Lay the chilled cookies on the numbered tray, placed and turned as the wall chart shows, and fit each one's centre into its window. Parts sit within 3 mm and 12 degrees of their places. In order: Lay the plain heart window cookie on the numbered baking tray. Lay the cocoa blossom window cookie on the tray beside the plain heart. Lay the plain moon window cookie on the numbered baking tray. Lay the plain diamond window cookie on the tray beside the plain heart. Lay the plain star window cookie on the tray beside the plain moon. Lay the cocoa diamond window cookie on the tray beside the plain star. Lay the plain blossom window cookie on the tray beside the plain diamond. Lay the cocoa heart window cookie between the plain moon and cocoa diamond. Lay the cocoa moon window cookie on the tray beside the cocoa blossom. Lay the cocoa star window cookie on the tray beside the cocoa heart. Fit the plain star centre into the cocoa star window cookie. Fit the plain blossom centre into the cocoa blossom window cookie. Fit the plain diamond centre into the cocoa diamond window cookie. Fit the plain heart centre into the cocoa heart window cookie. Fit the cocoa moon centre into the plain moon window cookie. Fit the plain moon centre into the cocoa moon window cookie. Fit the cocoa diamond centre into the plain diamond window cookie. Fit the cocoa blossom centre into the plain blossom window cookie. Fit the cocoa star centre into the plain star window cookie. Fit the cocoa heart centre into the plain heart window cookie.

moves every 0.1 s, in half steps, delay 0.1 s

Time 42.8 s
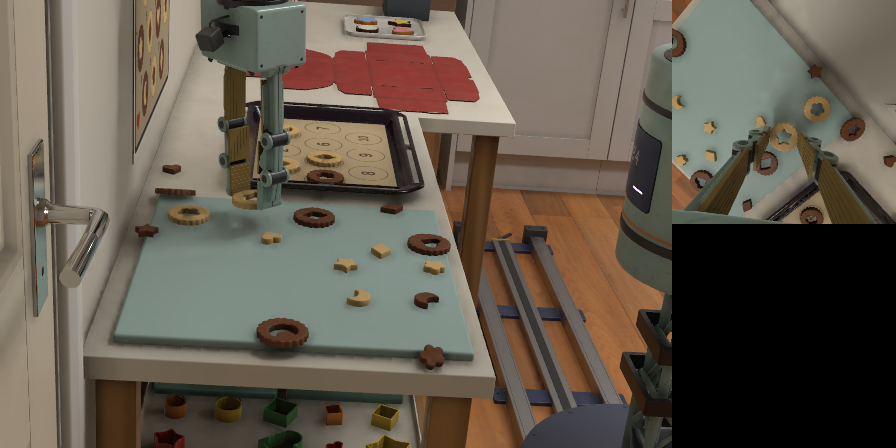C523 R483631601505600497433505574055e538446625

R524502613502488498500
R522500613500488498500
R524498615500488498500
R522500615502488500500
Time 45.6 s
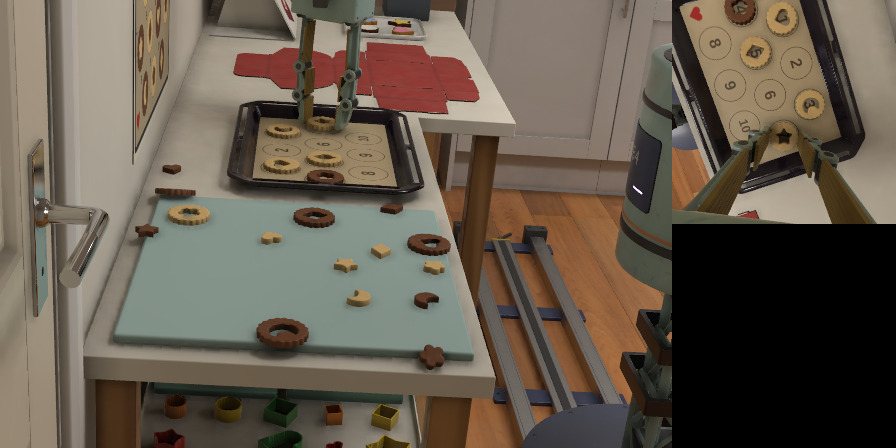C523 R505641710499600497409500543055e540444701

R500504500498500500506
hold
hold
hold
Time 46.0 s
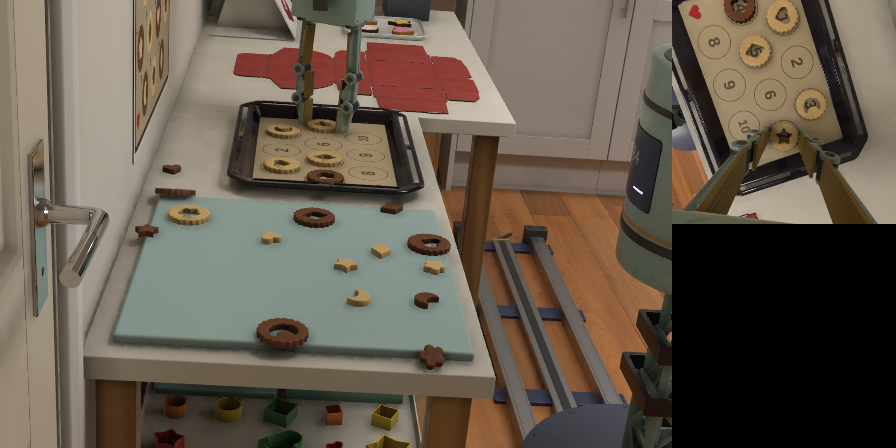C523 R505642711499600496410500543061e540445702

hold
hold
R500490500
R500480498500502500506
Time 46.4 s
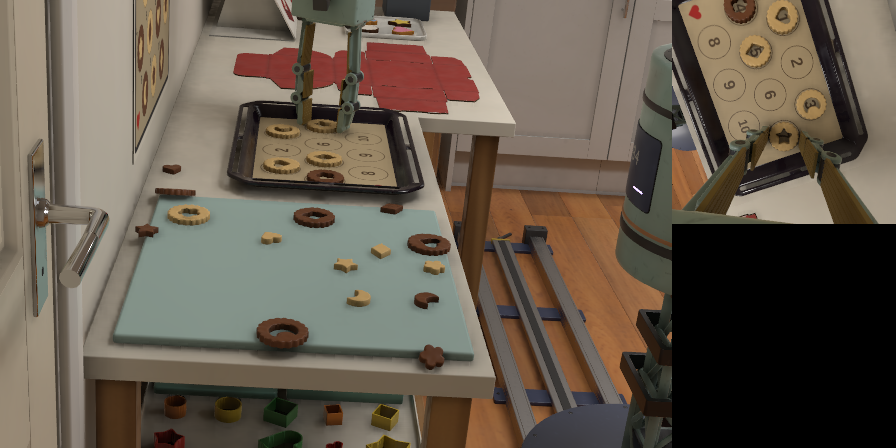C523 R505641711499600496410500543061e541444702

R499466486502510502500
R500460468502518502500
R498464436500526500500
R498474406498530496500
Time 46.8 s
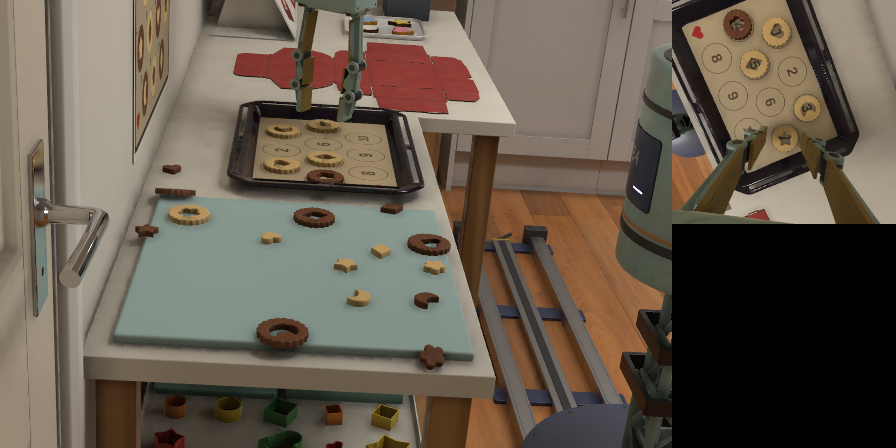C523 R505634704497600498415499553067e545438695

R496490388498530494500
R496496384500530494500
R496500384498532494500
R496500382498532496500
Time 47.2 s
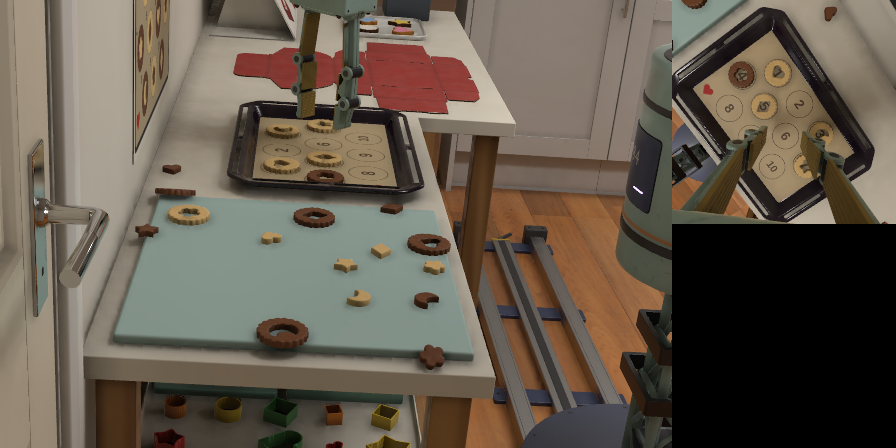C523 R505632680500600499430501571067e543436677

R498500384498530496500
R496502382498530496500
R496502384498530498500
R496500384498530498500
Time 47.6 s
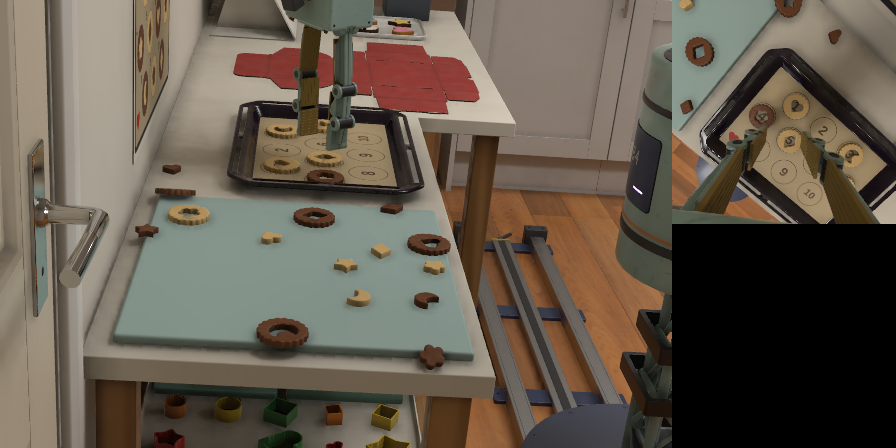C523 R504632656502600500447501585067e542436658

R496500384498530500500
R494500384498532500500
R496500384498532500500
R496500384496532502500
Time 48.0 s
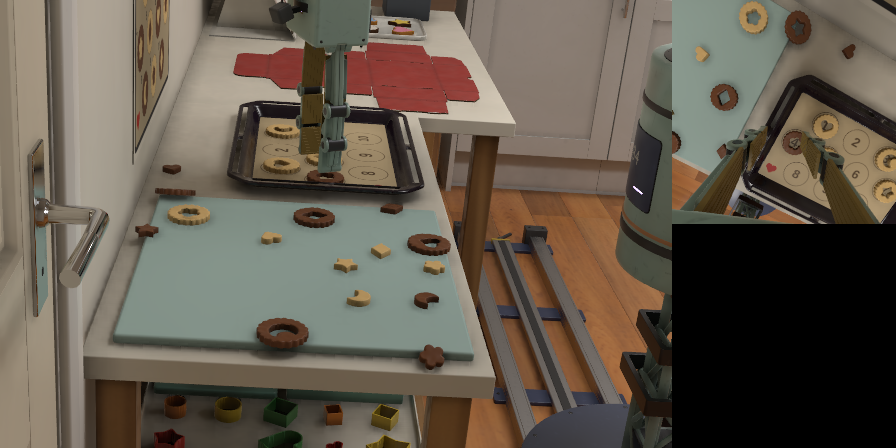C523 R504632632501600501468500595067e543437640

R496502382496530502500
R496502386496530502500
R497506398496528502500
R496510416496526502500
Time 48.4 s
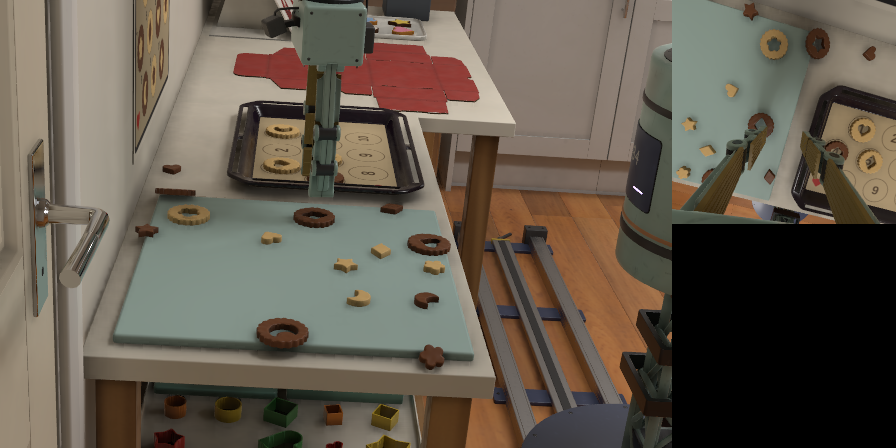C523 R503633609500600501490499599067e546439623

R498518446496520500500
R498522472496512498500
R499514492496506498500
R500504498
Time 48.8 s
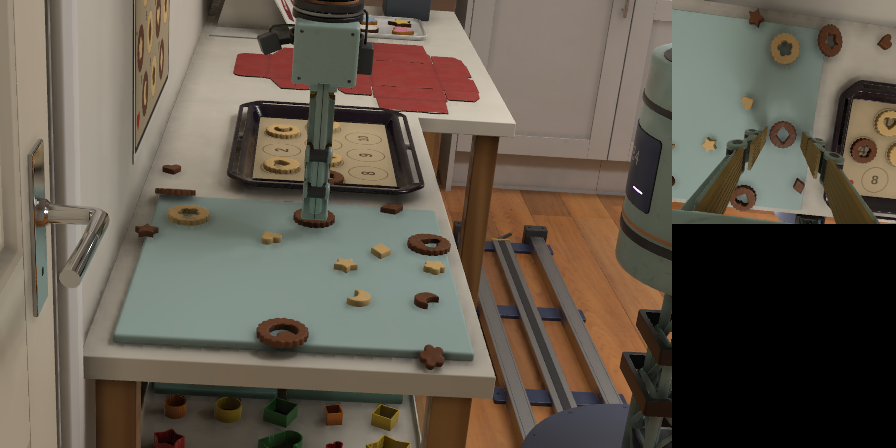C523 R503636602500600501501499600067e545442618

hold
hold
R502508498
R504514498
